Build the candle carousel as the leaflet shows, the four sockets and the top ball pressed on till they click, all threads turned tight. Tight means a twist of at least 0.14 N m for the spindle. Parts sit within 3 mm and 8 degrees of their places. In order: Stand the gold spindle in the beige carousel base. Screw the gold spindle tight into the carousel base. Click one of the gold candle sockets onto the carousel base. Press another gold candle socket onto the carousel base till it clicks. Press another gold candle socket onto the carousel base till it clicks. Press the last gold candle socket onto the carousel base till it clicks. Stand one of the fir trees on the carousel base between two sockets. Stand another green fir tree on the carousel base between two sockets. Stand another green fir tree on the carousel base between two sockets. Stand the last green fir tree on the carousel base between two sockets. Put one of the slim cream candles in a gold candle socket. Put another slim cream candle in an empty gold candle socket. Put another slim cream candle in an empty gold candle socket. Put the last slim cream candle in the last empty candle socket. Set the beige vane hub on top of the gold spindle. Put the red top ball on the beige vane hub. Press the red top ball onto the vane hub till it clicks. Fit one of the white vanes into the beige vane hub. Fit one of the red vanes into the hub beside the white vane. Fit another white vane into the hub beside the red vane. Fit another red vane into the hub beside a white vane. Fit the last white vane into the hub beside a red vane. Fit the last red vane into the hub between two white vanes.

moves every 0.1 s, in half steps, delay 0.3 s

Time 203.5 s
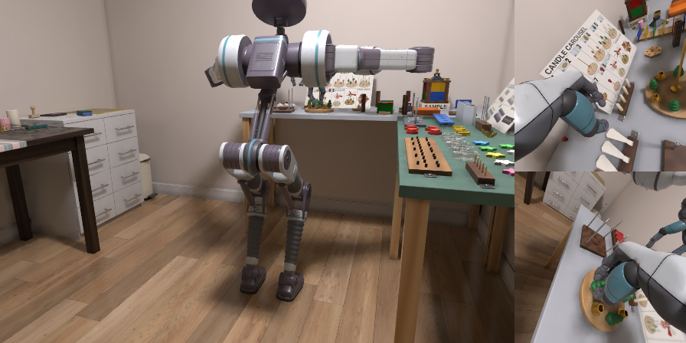C515 R588542785508598517422496562013t521540653i533574655m509573654e688491684 L567517849500600500408500460030t521467653i534417654m509417654e442504808

R500506500
R500506500
R500504500
hold
hold
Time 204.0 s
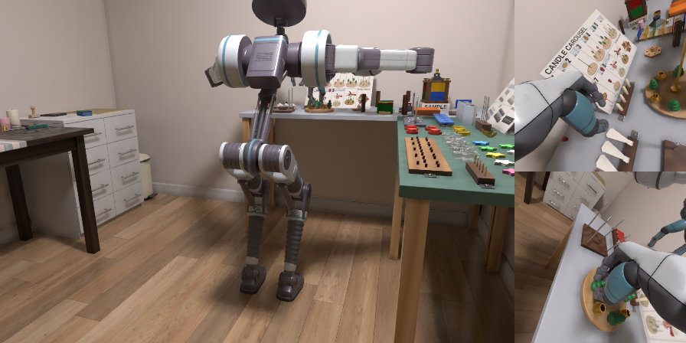C515 R588544785508598517422496562013t521540653i533574655m509573654e688491684 L567517849500600500408500460030t521467653i534417654m509417654e442504808

Rt500507498i500495499m500497499 Lt500499500i500501500m500502500
Rt500503500i500498500m500499500 Lm500501500
Rt500499500i500501500m500501500 Lt501495499i499502499m500502499
Lt500498500i500502500m500502500
Rt500499500i499501500m500501500 Lt500497500i500501500
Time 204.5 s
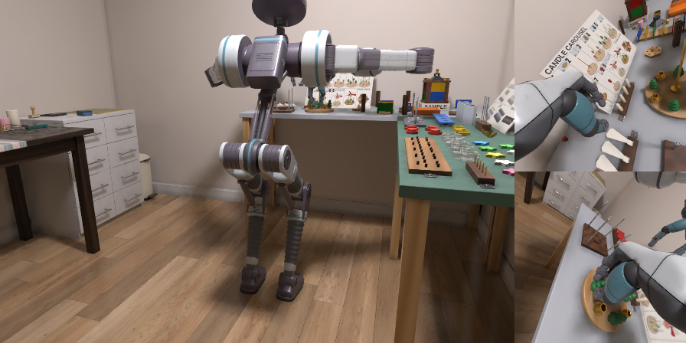C515 R588544785508598517422496562013t521540653i534574655m509573654e688492684 L567517849500600500408500460029t521467653i534417654m509417654e442504808

Rt500499500i500501500m500501500 Lt500494499i500502500m500503500
Rt500497500i500503500m500503500 Lt499500500i500501500m500501500
Rt501494500i500508500m500508500 Lt500502500
R500494500
R500486500t501497500i500504500 Lm500499500
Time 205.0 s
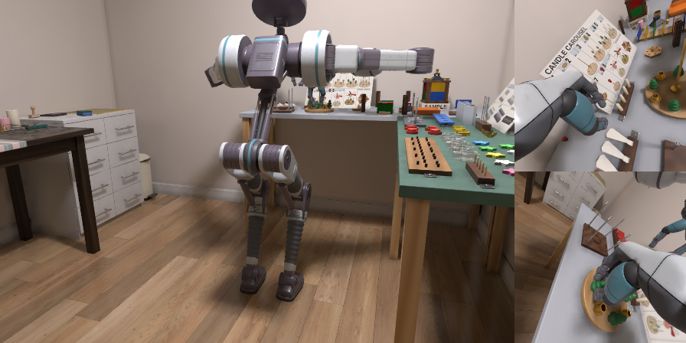C515 R588544785508598517422496562017t520538654i534576655m509575654e688492684 L567517849500600500408500460021t522461652i534420654m509421654e442504808

R500476500
R500470500
R501464498e500480500
R503460497500502500500e502474494
R512452492500506500500e504476484
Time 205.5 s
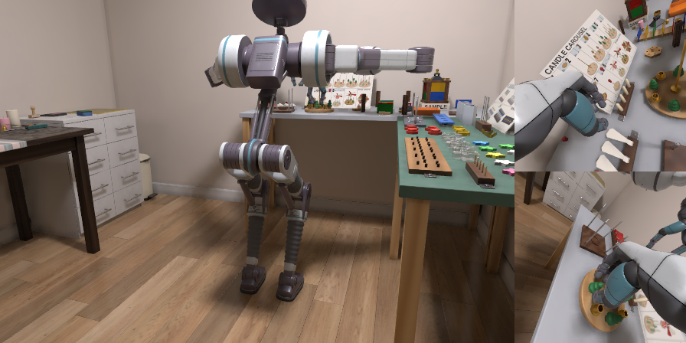C515 R588541785508598517422496562029t521533653i534583655m509583654e688491684 L567517849500600500408500460024t521464653i534420654m509420654e442504808

R519448484499510502500
R530442473497516503500
R538438463497522503500
R548434454496526505500
R554432448496530505500
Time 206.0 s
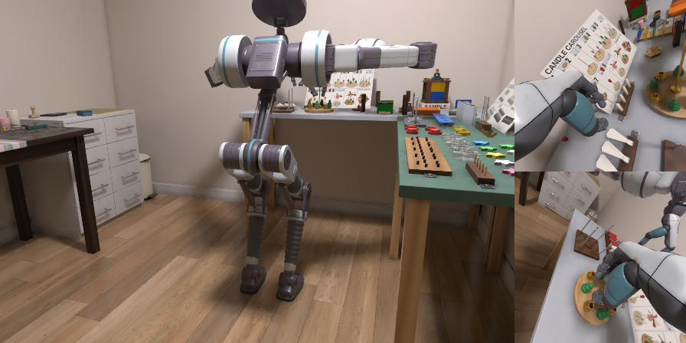C515 R591529783509598517425495566029t521533653i534583655m509583654e688486681 L567517849500600500408500460024t521464653i534420654m509420654e442504808

R557430447496532505500
R559430446494532504500e503478420 L500498500e500500500
R559430446493532506500 L502490501500494500500e504496501
R559430446493532506500 L504480500500488500500
R559430446494534504500 L514476497502482501500
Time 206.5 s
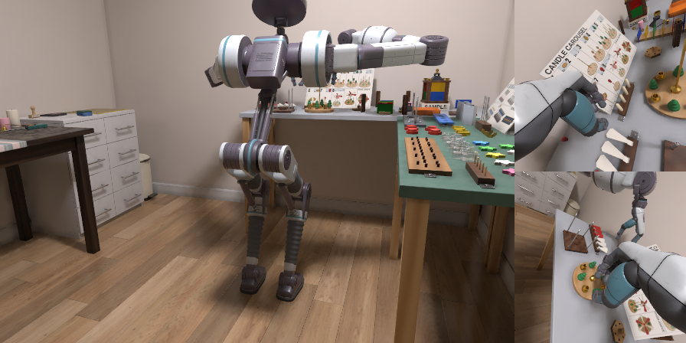C515 R604512770508599512444494583029t521533653i534583655m509583654e690481663 L567517849500600500408500460024t521464653i534420654m509420654e442504808

R559428446494534504500 L522480498503476499500
R559430447496532505500 L529494496503470499500
R559430447496532505500 L531508497503464499500
R559430446494532504500 L534530496503464499500
R559432447494532504500 L534546496503464497500
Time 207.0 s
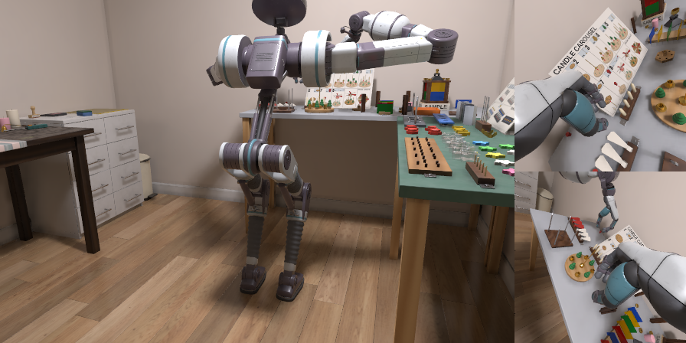C515 R618494756505600506471496595029t521533653i534583655m509583654e690479643 L570513849501600501415501447024t521464653i534420654m509420654e444502809

R552440454494528504500 L527558497503468497500
R545448461494524504500 L518556498503472499500e511520500
R535458470495518502500 L511546498503478499500
R526468478497514501500 L509532499503484499500
R513482488498508499500 L504518500
